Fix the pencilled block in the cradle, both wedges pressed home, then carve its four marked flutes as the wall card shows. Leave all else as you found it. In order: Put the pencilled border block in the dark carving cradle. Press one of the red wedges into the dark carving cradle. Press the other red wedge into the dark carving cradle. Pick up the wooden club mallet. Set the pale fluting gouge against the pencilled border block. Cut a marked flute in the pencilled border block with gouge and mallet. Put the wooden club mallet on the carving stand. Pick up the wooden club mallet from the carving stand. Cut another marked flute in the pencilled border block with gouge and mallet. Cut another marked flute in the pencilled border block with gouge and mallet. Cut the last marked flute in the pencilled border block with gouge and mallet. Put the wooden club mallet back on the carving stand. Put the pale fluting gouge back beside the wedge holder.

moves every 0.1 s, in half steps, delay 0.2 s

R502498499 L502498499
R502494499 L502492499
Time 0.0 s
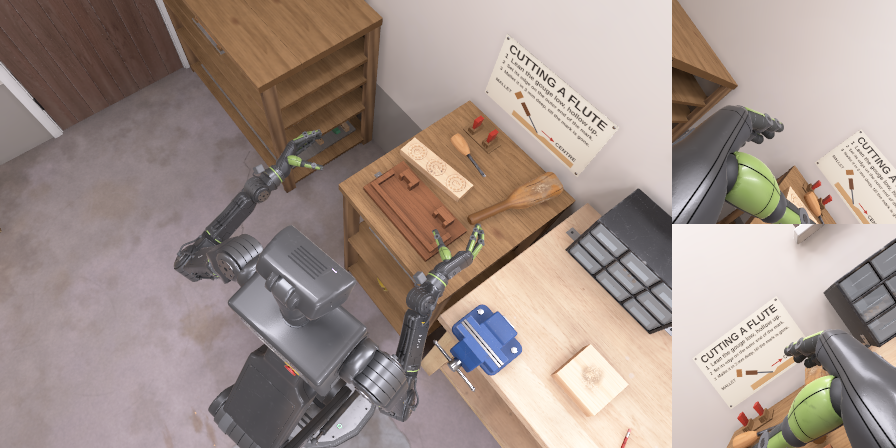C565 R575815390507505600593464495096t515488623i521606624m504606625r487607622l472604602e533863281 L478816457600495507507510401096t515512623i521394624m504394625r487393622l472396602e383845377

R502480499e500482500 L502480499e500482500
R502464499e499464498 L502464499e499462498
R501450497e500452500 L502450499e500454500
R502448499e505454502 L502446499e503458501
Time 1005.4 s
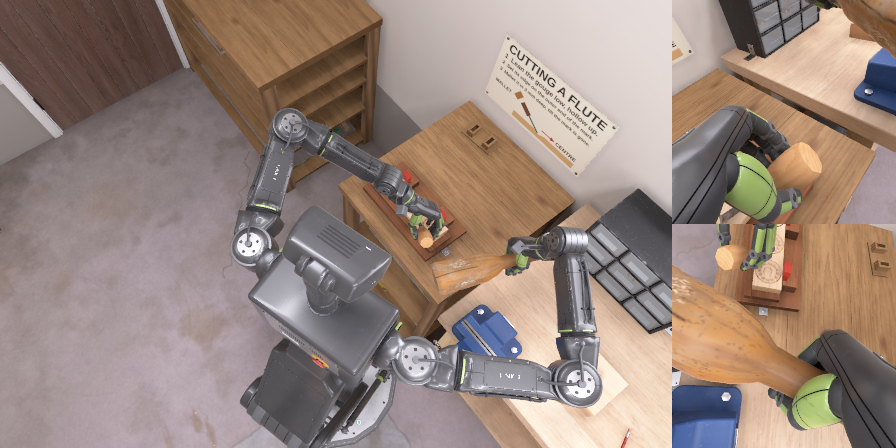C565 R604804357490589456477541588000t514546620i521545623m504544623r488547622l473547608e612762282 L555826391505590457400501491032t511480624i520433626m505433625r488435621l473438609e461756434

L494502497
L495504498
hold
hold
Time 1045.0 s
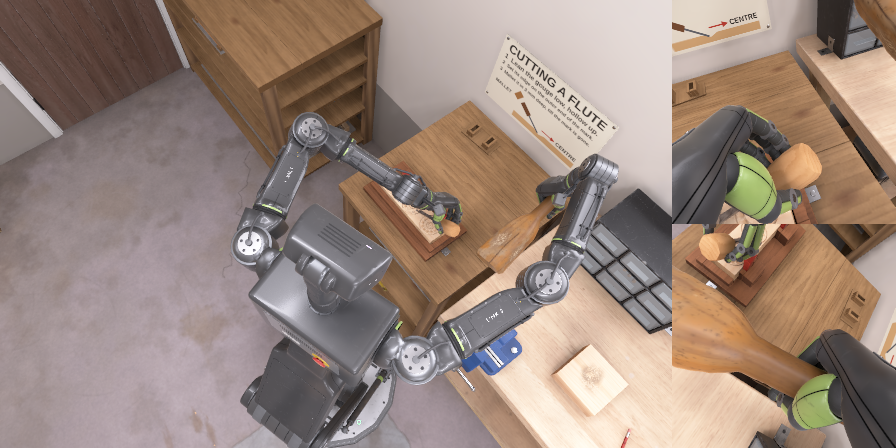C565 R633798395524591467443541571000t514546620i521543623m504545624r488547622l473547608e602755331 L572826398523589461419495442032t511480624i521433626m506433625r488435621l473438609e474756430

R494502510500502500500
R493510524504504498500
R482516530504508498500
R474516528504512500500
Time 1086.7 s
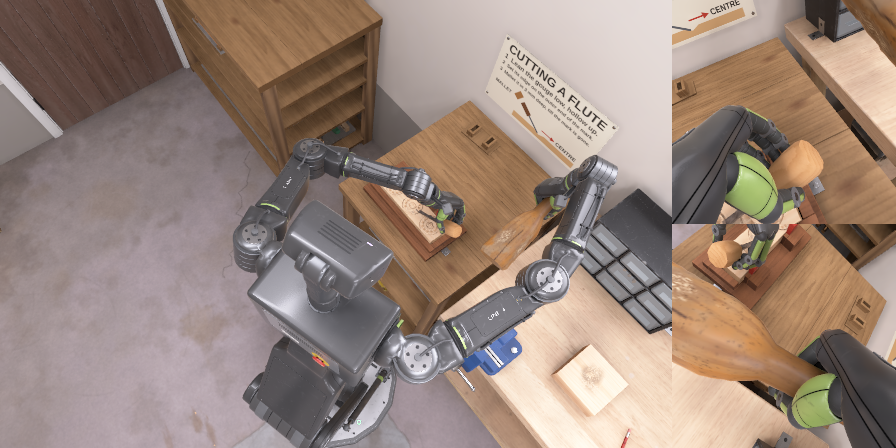C565 R632800396523592467439540568000t515547620i522548625m504542623r488547622l473547608e602755332 L574827398510591461415488449032t514480624i521432625m504433625r487437623l473437609e473782428

hold
L496492497
L495490496
L495494498
L495502498e500496500
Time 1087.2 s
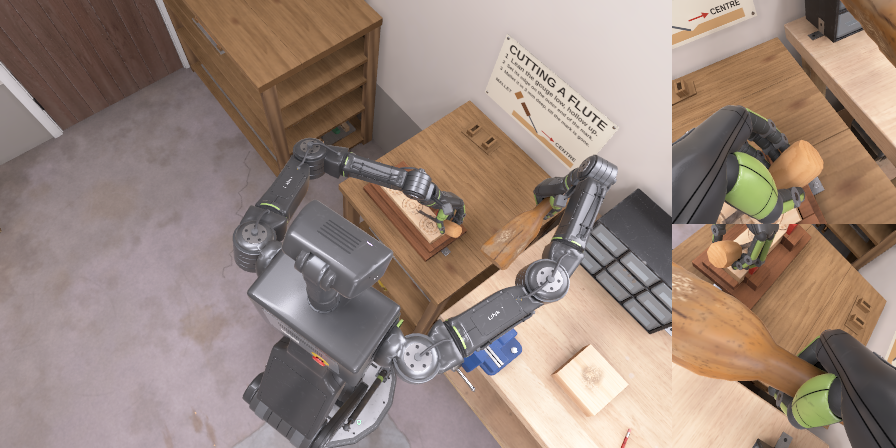C565 R632800396523592467439540568000t515547620i522548625m504542623r488547622l473547608e602755332 L574827398510591461415488449032t514480624i521432625m504433625r487437623l473437609e473782428

hold
L497500499
hold
hold
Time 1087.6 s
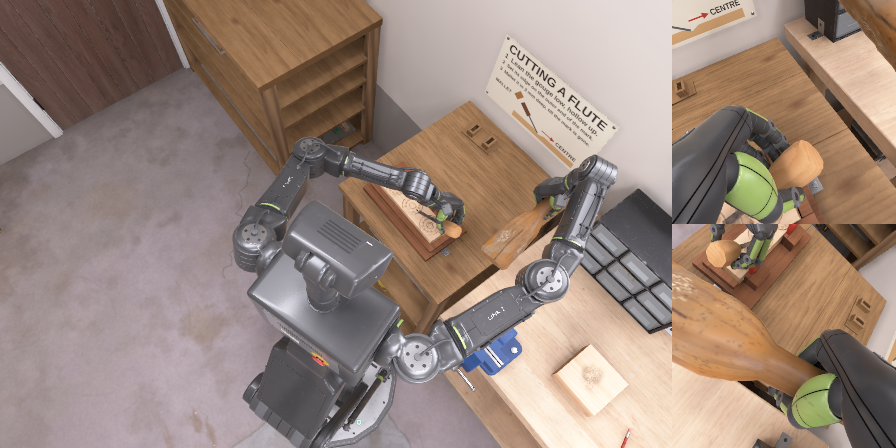C565 R632800396523592467439540568000t515547620i522548625m504542623r488547622l473547608e602755332 L573827398511591461415488449032t514480624i521432625m504433625r487437623l473437609e473781429

hold
hold
L496496500
L495496503
Lr501504498
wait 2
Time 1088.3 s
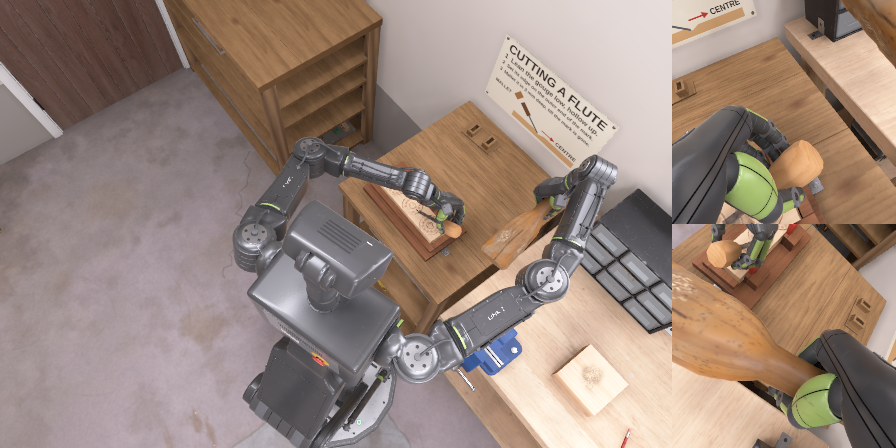C565 R632800396523592467439540568000t515547620i522548625m504542623r488547622l473547608e602755332 L573827398510591461415488449032t514480624i521432625m504433625r487437623l473437609e473781429

L495494498r501506498
L495490498
L496494497
L496502497
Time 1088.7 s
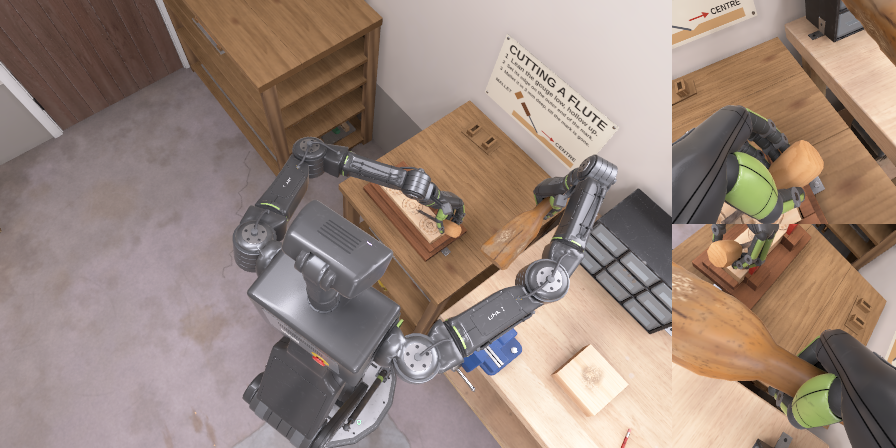C565 R632800396523592467439540568000t515547620i522548625m504542623r488547622l473547608e602755332 L573827399510591461415488449032t514480624i521432625m504433625r487437622l473437609e473781429

hold
hold
hold
L491490500500500496500
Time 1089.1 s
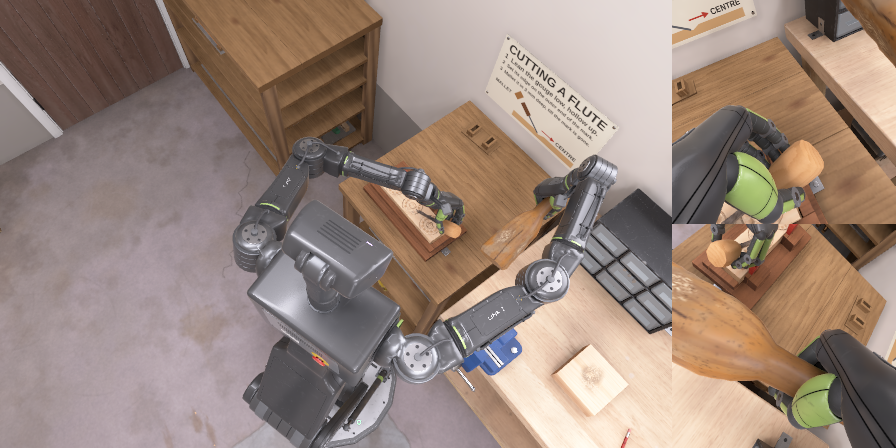C565 R632800396523592467439540568000t515547620i522548625m504542623r488547622l473547608e602755332 L573827398510591461415488449032t515480624i521432625m504433625r487437622l473437609e473781429

L488484499498502492500
L487484500498502492500
L487488500498502492500
L491496500
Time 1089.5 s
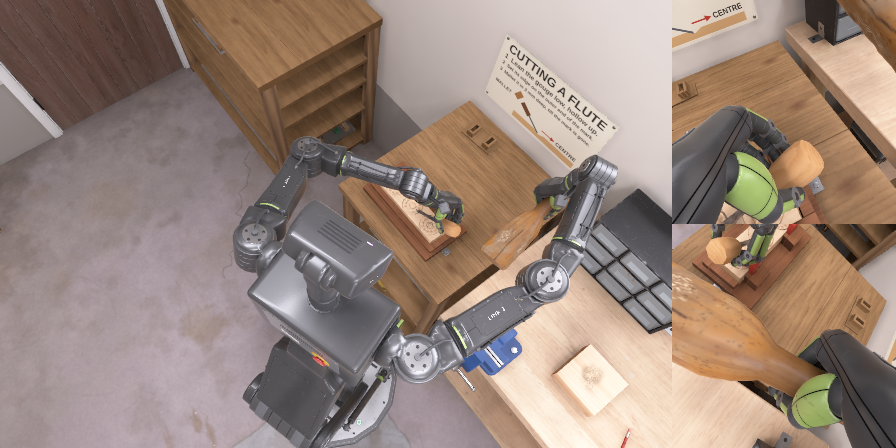C565 R632800396523592467439540568000t515547620i522548625m504542623r488547622l473547608e602755332 L572826398513591460414490449032t515480624i521432625m504433625r487437622l473437609e471782429

L496504500
hold
hold
hold
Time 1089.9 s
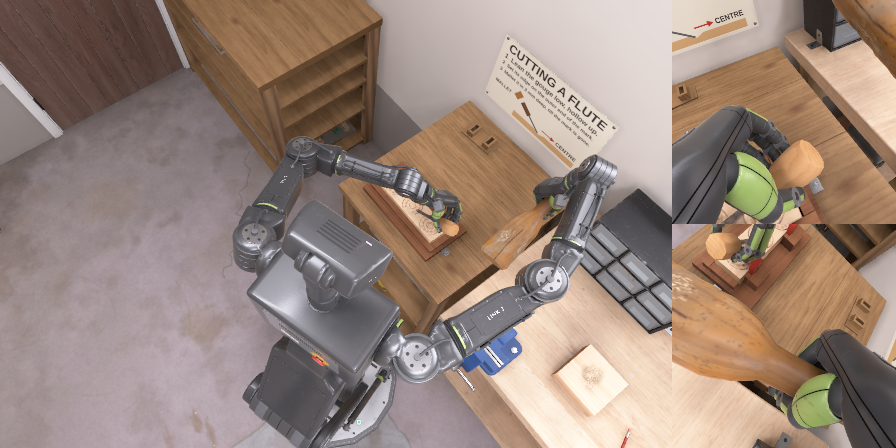C565 R632800396523592467439540568000t515547620i522548625m504542623r488547622l473547608e602755332 L571826399516590459414492450032t515480624i521432625m504433625r487437622l473437609e468783430

R453522530504520500500 L496498497
R415550566512540496500
R404568592516546496500
R428554582515536499500
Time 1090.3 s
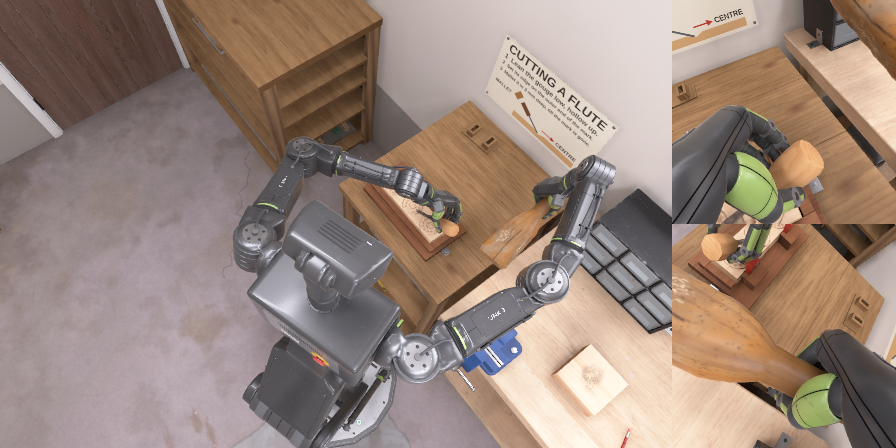C565 R629803398522592468443539572000t514547620i522547625m504542623r488547622l473547608e603756330 L571826399516590459414492450032t515480624i521432625m504433625r487437622l473437609e469783430

R508476477494494506500e502488495
R579398378476460511500t512537477i496471479e513446473 L504492491t511461486m500508497
R580400379478466510500i496469478
R532450437490484510500t511535478i495466476
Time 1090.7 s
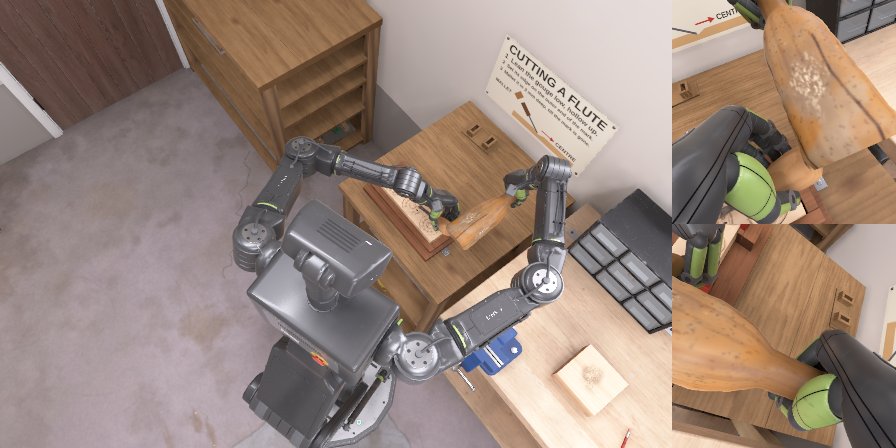C565 R618811408520593469455536581000t514546620i521545624m504542623r488547622l473548608e603761331 L571827400516590459414492450032t511481624i521434625m504433625r487436622l473437609e468783430

R499486489 Lt504461487
L494498506
hold
R494494497
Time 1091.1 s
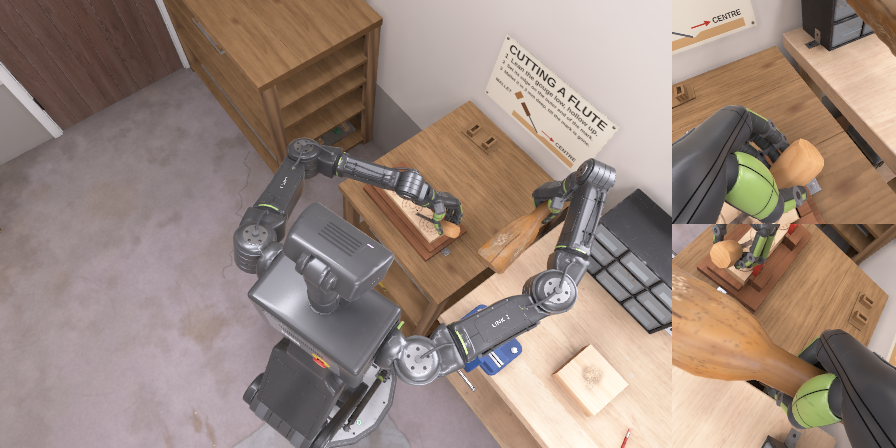C565 R630799392522591465442541570000t514547620i522547624m504542623r488547622l473547608e605755327 L572826398515590459414492450032t517480624i521432625m504434625r488439622l473437609e469783430

Lt502461486i499524491r500503499
R496494493497500504500
hold
hold
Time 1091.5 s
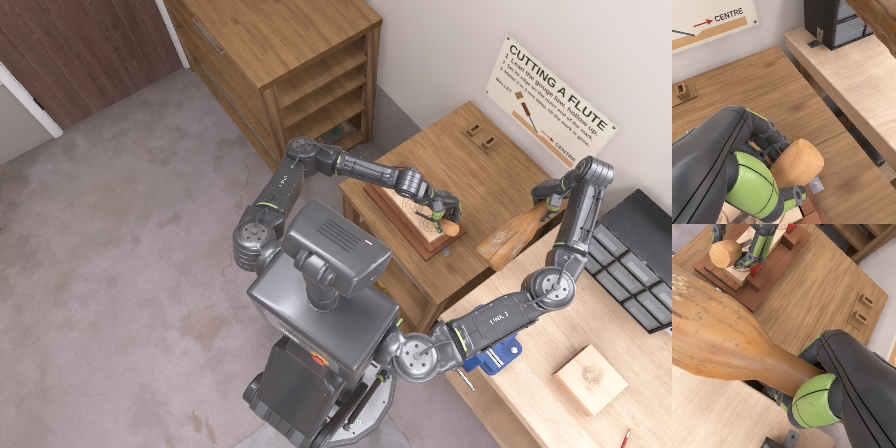C565 R630799393522591464442542570000t514547620i522547624m504542623r488547622l473547608e605755327 L571826399516590459414492450032t517480624i520432625m504434625r487439622l473437609e469783430

L497496499
Lt501462486
L496496497
hold
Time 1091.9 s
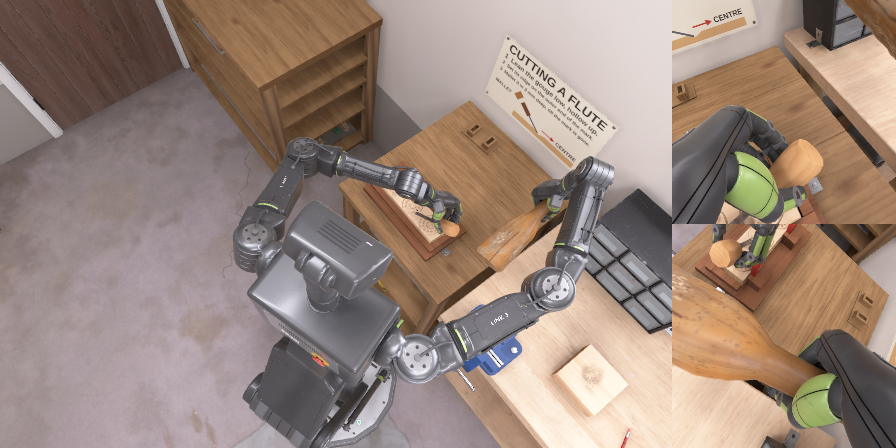C565 R630799393522591464442542570000t514547620i522547624m504542623r488547622l473547608e604755328 L571826398515590459414492450032t516480624i519432625m504434625r487438622l473437609e469783430

hold
L500492500r501505498
L503490501
L501494502
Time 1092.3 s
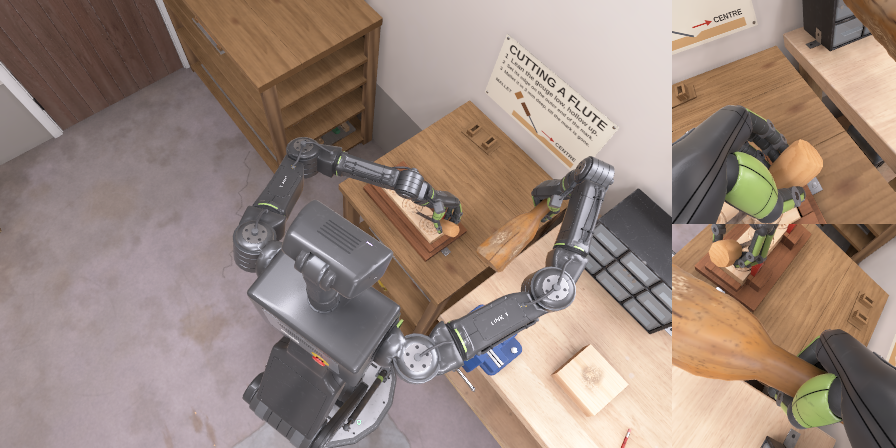C565 R630799393522591464442542570000t514547620i522547624m504542623r488547622l473547608e604755328 L571826398516590459414492450032t515480624i519432625m503433625r487438622l473437609e469783430

L498502501
L497504499
hold
hold
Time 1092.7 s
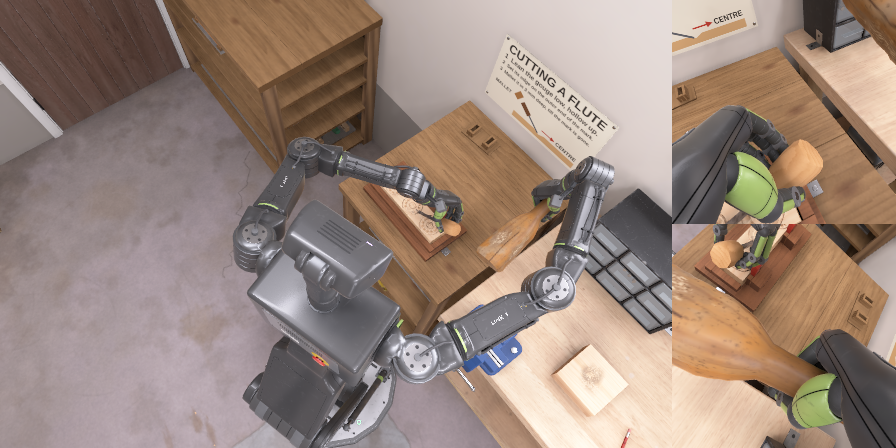C565 R630799393522591464442542570000t514547620i522547624m504542623r488547622l473547608e604755328 L572826399515590459414492450032t515480624i519432625m503433625r487438622l473437609e470783429

hold
hold
hold
L496496500t501462487
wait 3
R466522550506514499500
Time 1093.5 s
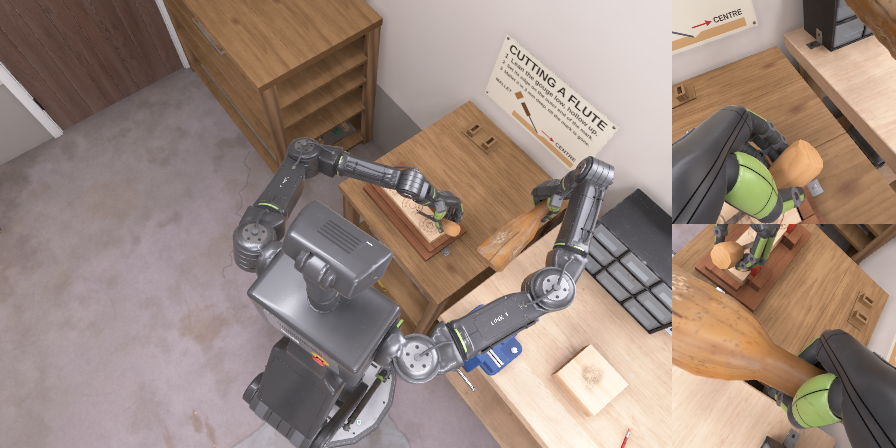C565 R630799393522591464442542570000t514547620i521547624m504542623r488547622l473547608e604755328 L572826399515590459414492450032t514480624i519432625m503433625r487438622l473437609e469783429

R439554601518530495500 L497498499
R418574622522536495500t512535477
R431558592517530498500e485530526
R507478483496494505500e500488500
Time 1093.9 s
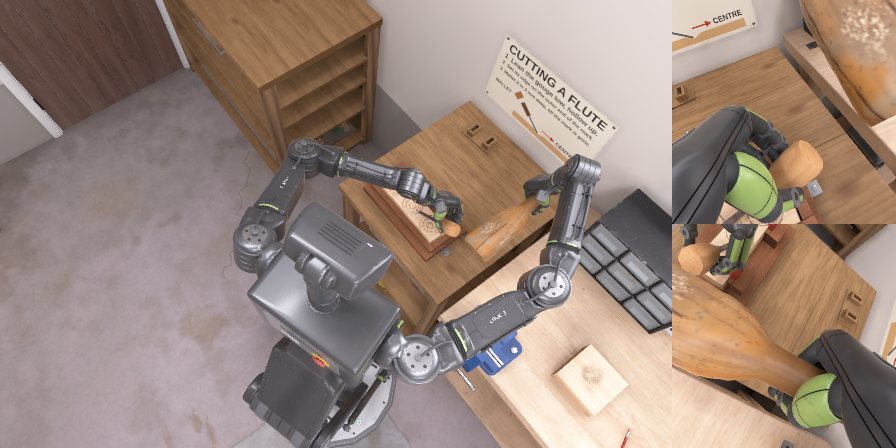C565 R624805403521592468451538578000t514547620i522547624m504542623r488547622l473547608e603758331 L573826398515590459414492450032t514480624i519432625m503433625r487437622l473437609e469783429

R581398384475462509500i496471479e504450486 L503490485t512460487i501519493m500507498
R585398379477466508500i496469478l500499500e503452489 Lt513459486
R535450438487484509500i495467477e494478506
R501486488
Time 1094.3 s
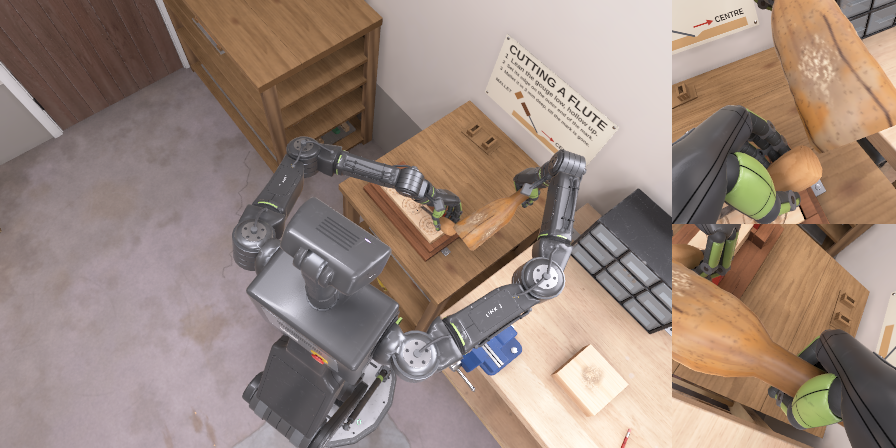C565 R626804404524591467448541575000t514547620i521546624m504542623r488547622l474547608e602756332 L572826399516590459414492450032t509481624i520435624m504434625r487436622l473437609e470783429

Lt504461486i500523492
hold
hold
hold
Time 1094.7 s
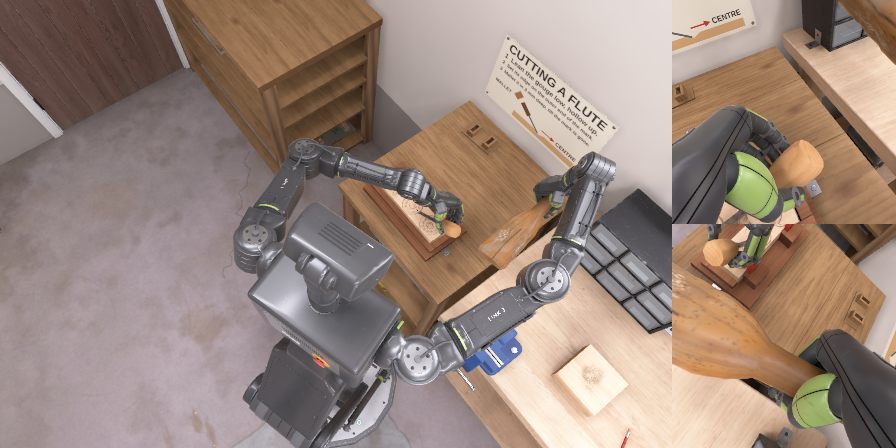C565 R631798396524590465442542569000t514547620i521546624m504542623r488547622l473547608e602754333 L573826398515590459414492450032t515480625i521432625m503433626r488437622l473437609e469783429

hold
L498498496
L498498496
R492494498
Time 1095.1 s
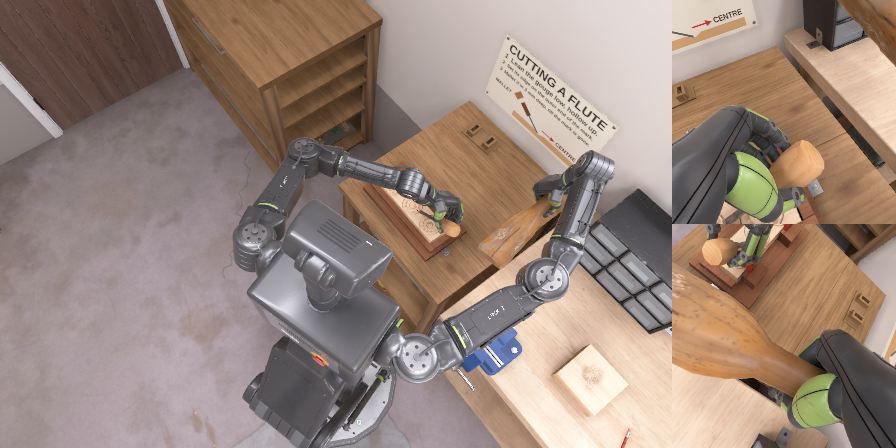C565 R631798396524590465442543569000t514547620i521546624m504542623r488547622l473547608e602754332 L572826398515590459414492450032t515480625i522432625m503433626r488437622l473437609e470783429

L496496497
hold
hold
L495492498
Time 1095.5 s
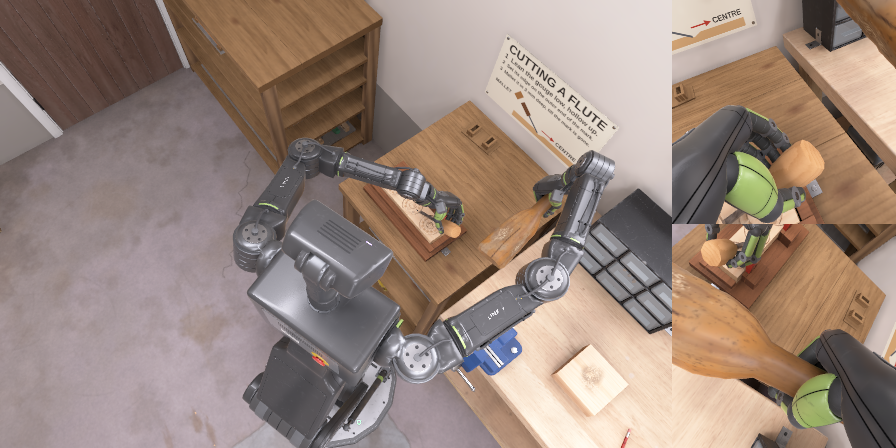C565 R631798396524590465442543569000t514547620i521546624m504542623r488547622l473547608e602753332 L573827398515590459414492450032t515480625i522432625m503433626r488437622l473437609e470783429

L492488498
L493494499
L495502498
L496504500
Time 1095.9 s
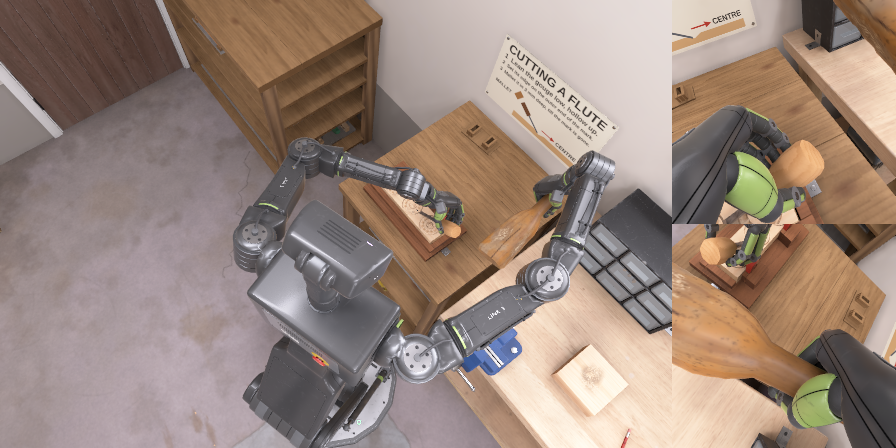C565 R631798396524590465442543569000t514547620i521546624m504542623r488547622l473547608e602753332 L572826398515590459414492450032t515480625i522432625m503433626r488437622l473437609e470783429

hold
L497498499
hold
hold
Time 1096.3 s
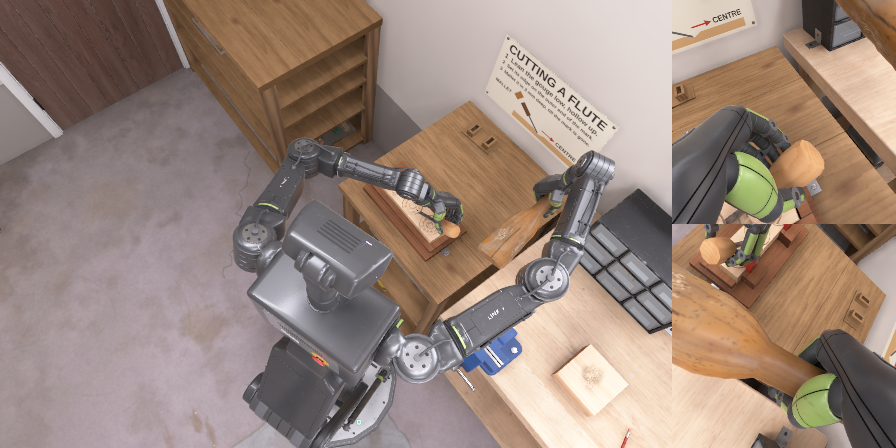C565 R631798396524590465442543569000t514547620i521546624m504542623r488547622l473547608e602754332 L572826398515590459414492450032t515480625i522432625m503433626r488437622l473437609e469783429

hold
L496498500
L495498503
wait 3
L495492498
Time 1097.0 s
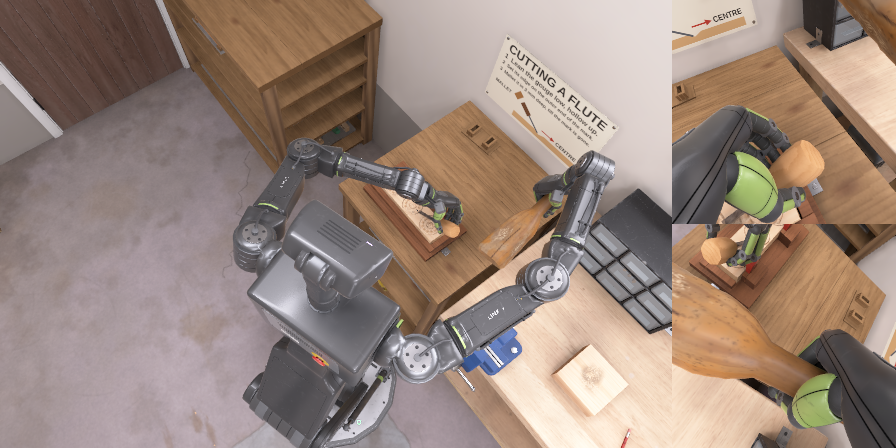C565 R631798396524590465442543569000t514547620i521546624m504542623r488547622l473547608e602754332 L572827398515590459414492450032t515480625i522432625m503433626r488437622l473437609e469783429

L494488497
L494494497
L495502498
L495504498
hold
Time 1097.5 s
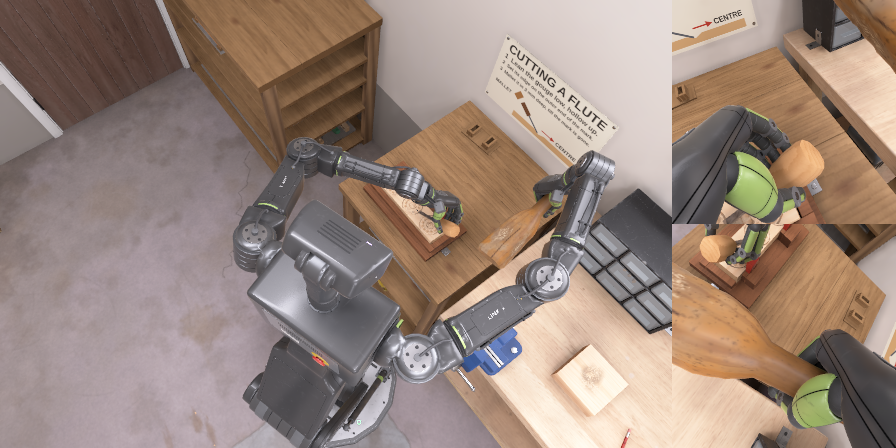C565 R631798396524590465442543569000t514547620i521546624m504542623r488547622l473547608e602753332 L572826398516590459414492450032t515480625i522432625m503433626r488437622l473437609e469783430

hold
hold
R460528526507520501500 L497498499
R428562561517540498500
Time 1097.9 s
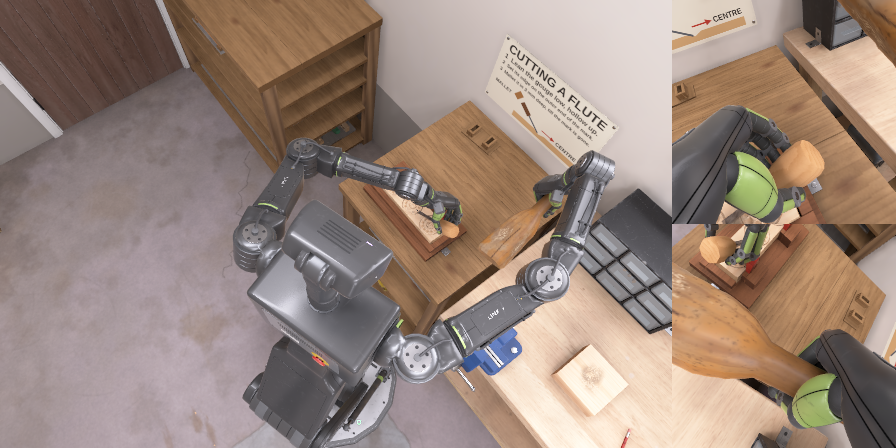C565 R631798396524590465442543569000t514547620i521546624m504542623r488547622l473547608e602754332 L571827398515590459414492450032t515480625i522432625m503433626r488437622l473437609e469783430

R415578587521546498500
R433558577518534499500e494530514 L497498499
R506478478494494506500e503488494
R577396381474462512500t513536476i496471479l501498499e511452474 Lt511460487i498519493m501508498
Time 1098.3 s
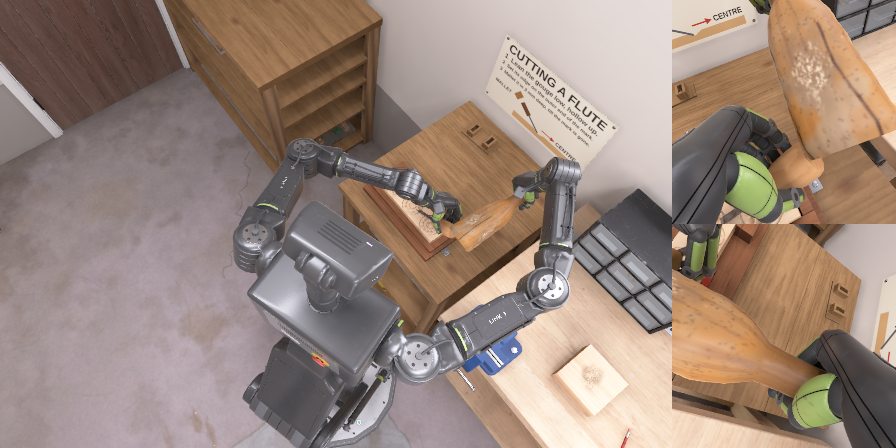C565 R619811409520593471462535586000t514546620i521544623m504542623r488547622l472548609e604760329 L571827399515590460414492450032t511481624i522434625m503433626r487436622l473437609e469784430

R579400380478466510500i496469478e509456475 Lt511459486
R530452441490484510500t513534477
R499486489 Li499522491
R493492504 Lt504461486i499523491m501508497
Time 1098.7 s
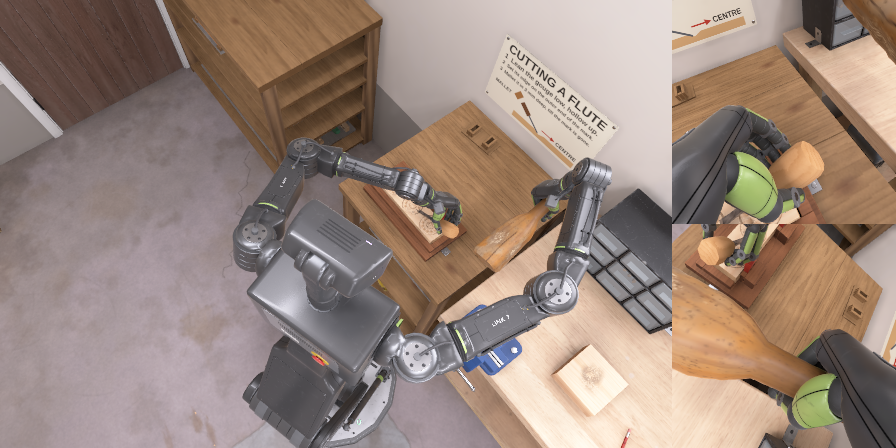C565 R630799392523591465445542572000t514547620i521545624m504542623r488547622l473547608e606755325 L572827397515590459414492450032t514480625i521433625m503433626r487437622l473437609e469784430

hold
hold
hold
hold
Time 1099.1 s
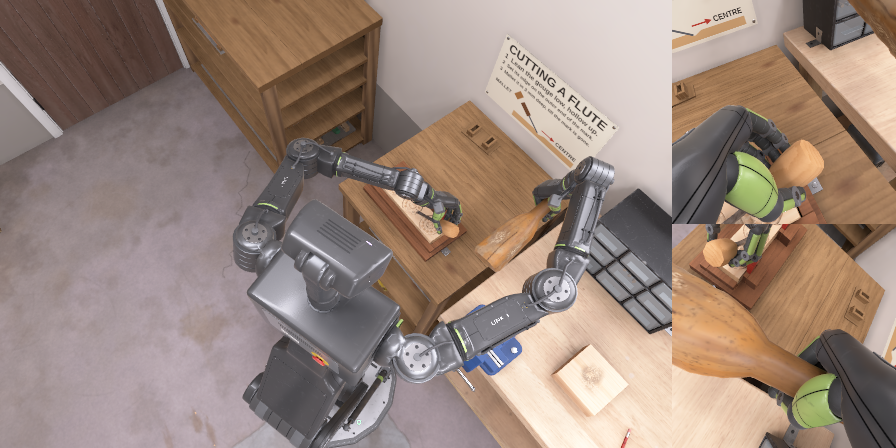C565 R630798393523591464445542572000t514547620i521545624m504542623r488547622l473547608e605754326 L571827398516590459414492450032t515480625i521432625m504433626r488438622l473437609e469784429

L497496495
L497496495
hold
hold
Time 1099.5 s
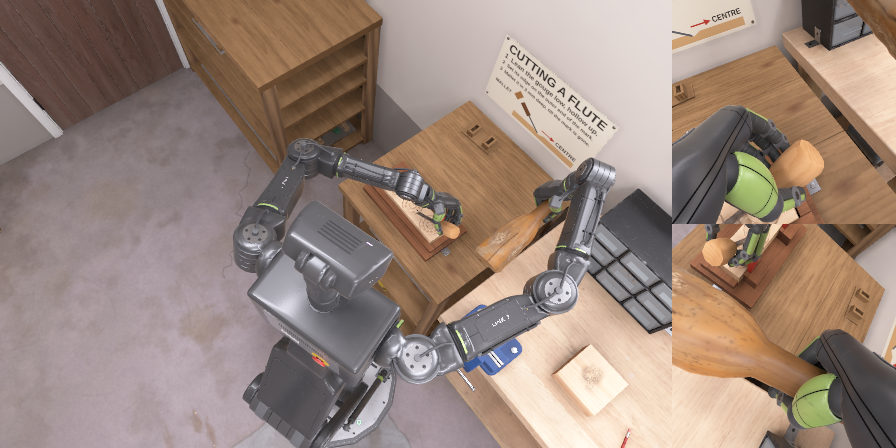C565 R631798392523591464445542572000t514547620i521545624m504542623r488547622l473547608e605754326 L572827397515590459414492450032t515480625i521432625m504433626r488438622l473437609e469784429

hold
hold
L498492501
L499488503
L499494503
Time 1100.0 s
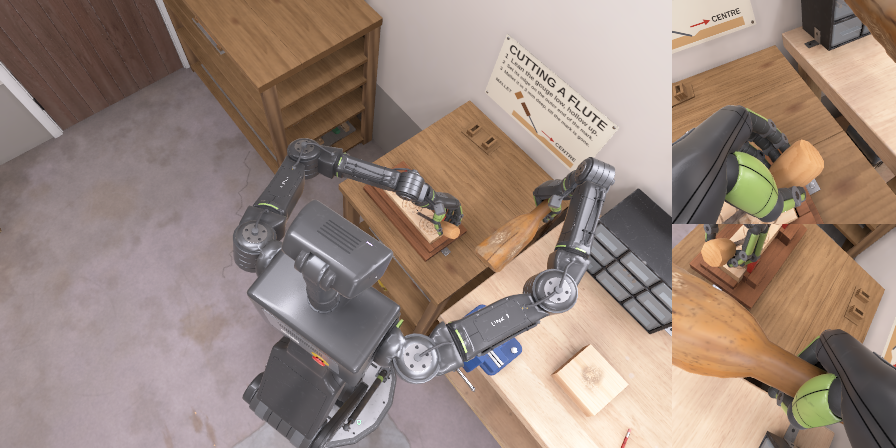C565 R631798392523591464445542572000t514547620i521545624m504542623r488547622l473547608e605754326 L572827397515590459414492450032t515480625i521432625m504433626r488438622l473437609e469784429

L498502501
L497504499
Lt502461486
hold
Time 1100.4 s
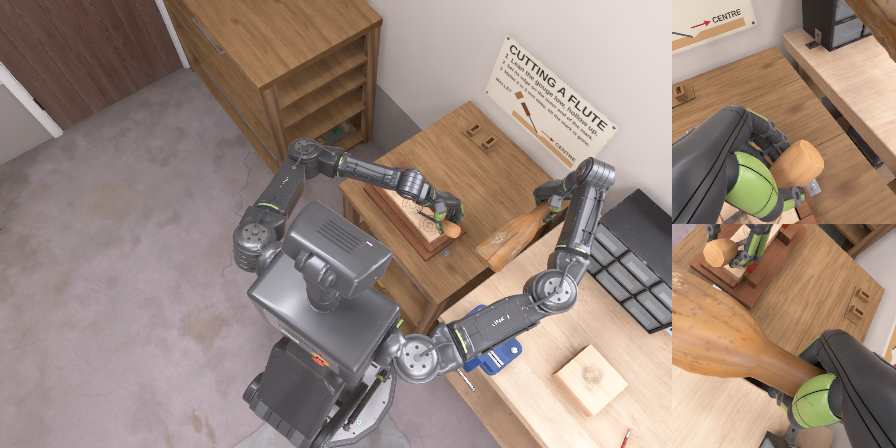C565 R631798392523591464445542572000t514547620i521545624m504542623r488547622l473547608e605754326 L572826398515590459414492450032t515480625i521432625m504433626r488438622l473437609e470783429

hold
hold
L496496500
L495498503
L495498503
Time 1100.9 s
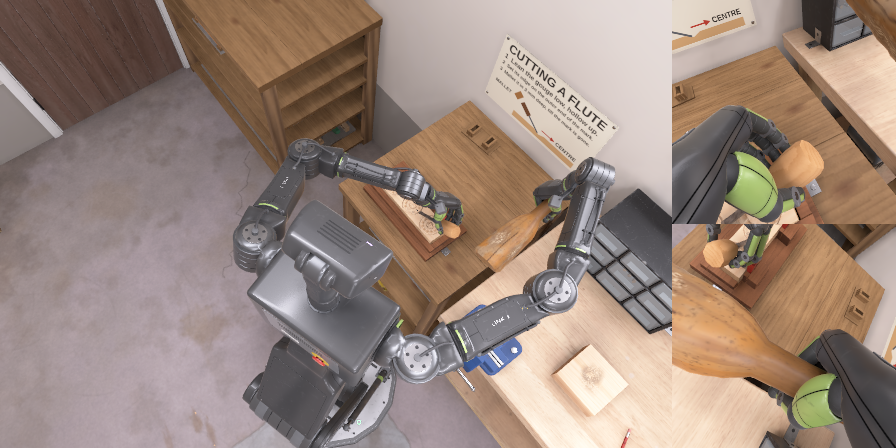C565 R631798392523591464445542572000t514547620i521545624m504542623r488547622l473547608e605754326 L572827398515590459414492450032t514480625i521432625m504433626r487437622l473437609e470784429

hold
L496496500
hold
hold
L496492497
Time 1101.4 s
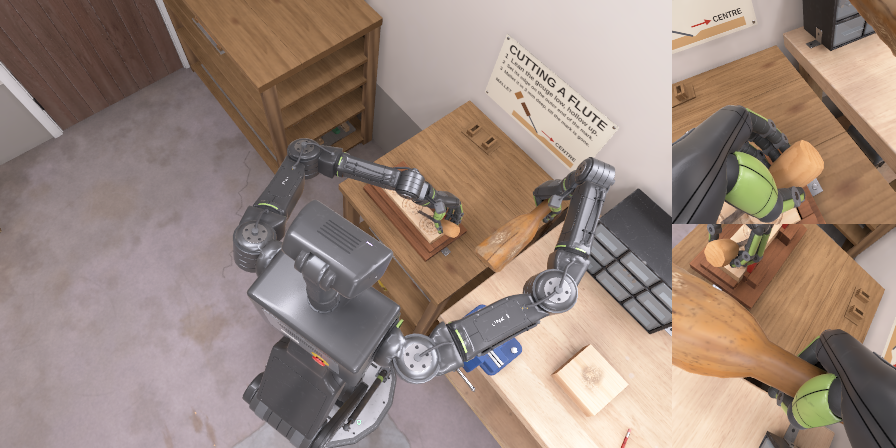C565 R631798392523591464445542572000t514547620i521545624m504542623r488547622l473547608e605754326 L572827398515590459414492450032t514480625i521432625m504433626r487437622l473437609e469784429

L495488496
L495494496
L495502496
L496504497e504496500
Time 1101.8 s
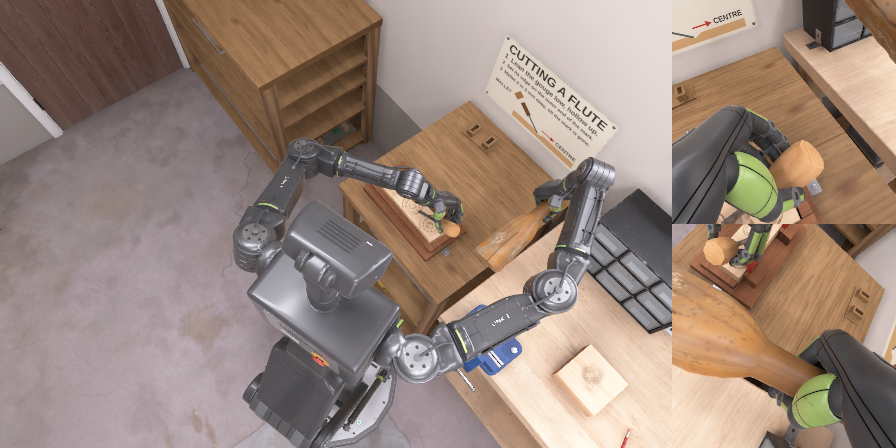C565 R631798392523591464445542572000t514547620i521545624m504542623r488547622l473547608e605754326 L572826398516590459414492450032t514480625i521432625m504433626r487437622l473437609e469783429

hold
hold
hold
L495492498
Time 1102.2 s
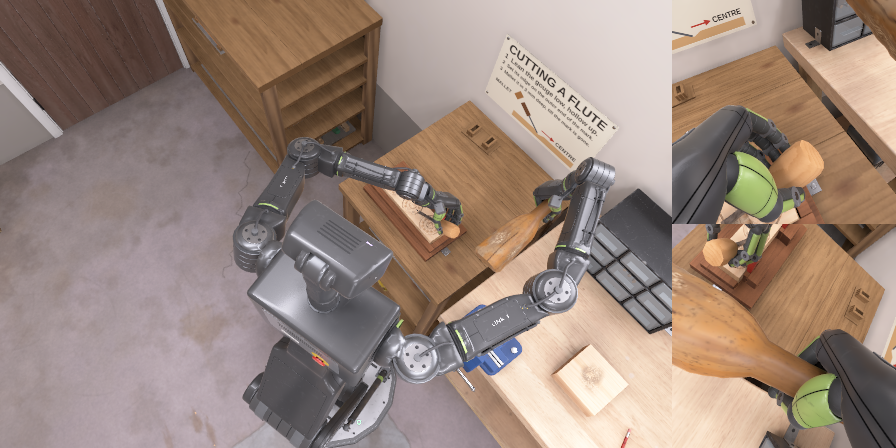C565 R631798392523591464445542572000t514547620i521545624m504542623r488547622l473547608e605754326 L572827398515590459414492450032t514480625i521432625m504433626r487437622l473437609e469783430

L495488498
L496494500
L497502499
L497504499
hold
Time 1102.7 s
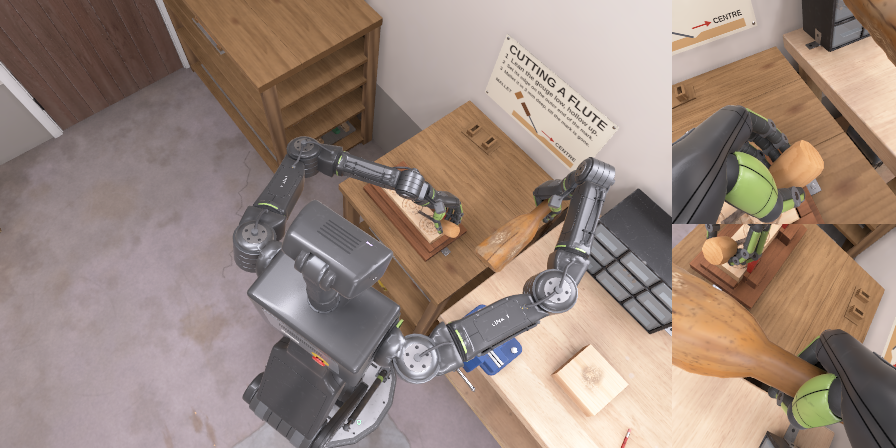C565 R631798392523591464445542572000t514547620i521545624m504542623r488547622l473547608e605754326 L572826398516590459414492450032t514480625i521432625m504433626r487437622l473437609e469782430

hold
hold
R468528542507516501500 L496498497
R441562589519532497500
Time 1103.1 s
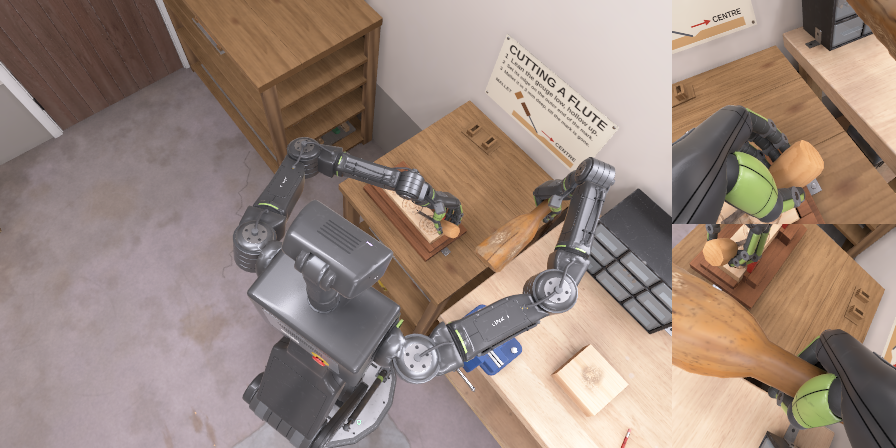C565 R631798392523591464445542572000t514547620i521545624m504542623r488547622l473547608e605754326 L572827398515590459414492450032t514480625i521432625m504433626r487437622l473437609e469783430

R423578610523538497500
R434560588518532499500e487530527
R509478479494494506500e501488497 L498496496t506461486
R577398381476462511500t514536477i496472480e508452477 Lt513460486i499520493r501507498
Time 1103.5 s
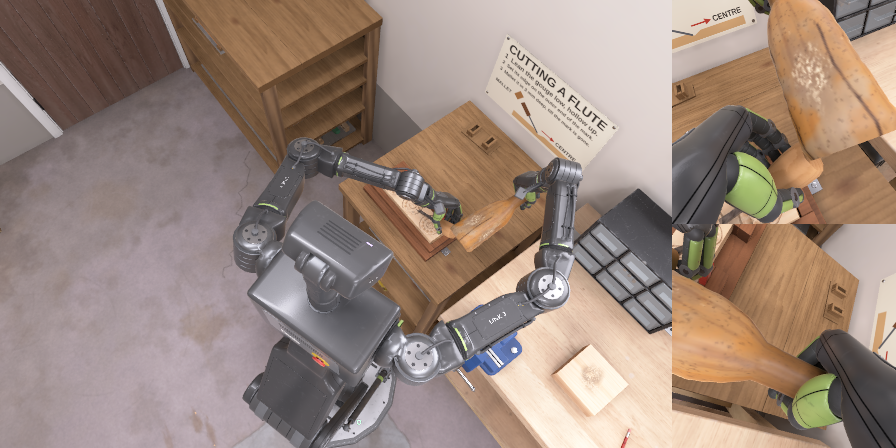C565 R620812409520594472462534586000t514546620i521544623m504542623r488547622l473547608e604761329 L571827399515590460414492450032t510481624i521434625m504433626r487436622l473437609e469783430

R577402381478466510500i496469478e506456478
R528454442490484510500
R500488491
Lt503461486i501524491
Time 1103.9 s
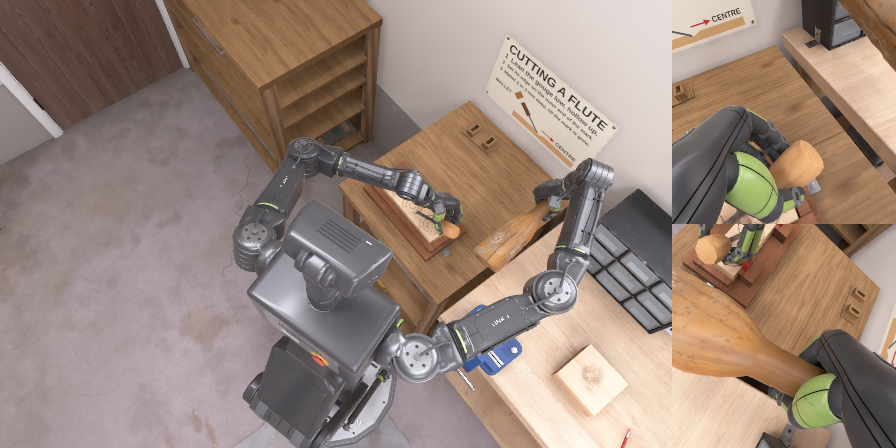C565 R631799393523591466445541573000t514548620i521545624m504542623r488547622l473547608e605755326 L572827397515590459414492450032t516480624i520432625m504433626r488438622l473437609e469783430

hold
hold
hold
hold
